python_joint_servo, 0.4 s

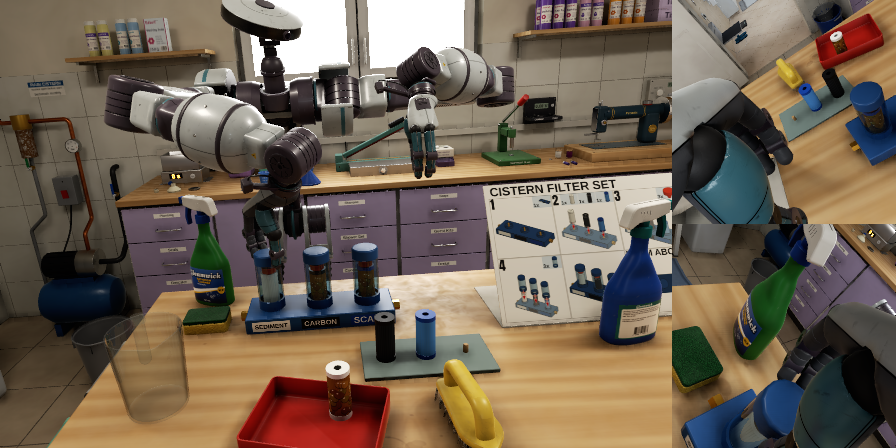R joints 115 11 -108 75 118 -109 -152, 670 10 162, 0 0 -100, -82 -57 0, 60, tips 22 18 153, 30 98 155, 5 99 154. L joints 136 91 -105 138 71 -74 51, 507 369 294, 0 -1 -100, -100 -2 0, 46, tips 21 -25 153, 30 -91 155, 6 -91 154. Torso joints 510. Base. Camera 1613 166 522, -95 0 -31, 2 100 -7
right.servo_j([2.011, 0.192, -1.877, 1.313, 2.053, -1.907, -2.649])
right.gripper.move(0.060)
right.move_thumb(0.022, 0.018, 0.153)
right.move_index(0.030, 0.098, 0.155)
right.move_middle(0.005, 0.099, 0.154)
left.servo_j([2.374, 1.590, -1.829, 2.416, 1.243, -1.292, 0.890])
left.gripper.move(0.046)
left.move_thumb(0.021, -0.025, 0.153)
left.move_index(0.030, -0.091, 0.155)
left.move_middle(0.006, -0.091, 0.154)
torso.move(0.510)
base.move(0.000, 0.000, 0.000)

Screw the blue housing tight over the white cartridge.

right.servo_j([1.995, 0.209, -1.860, 1.283, 2.121, -1.876, -2.503])
right.gripper.move(0.053)
right.move_thumb(0.022, 0.020, 0.153)
right.move_index(0.030, 0.097, 0.155)
right.move_middle(0.005, 0.090, 0.154)
left.servo_j([2.373, 1.589, -1.830, 2.415, 1.242, -1.291, 0.891])
left.move_thumb(0.021, -0.024, 0.153)
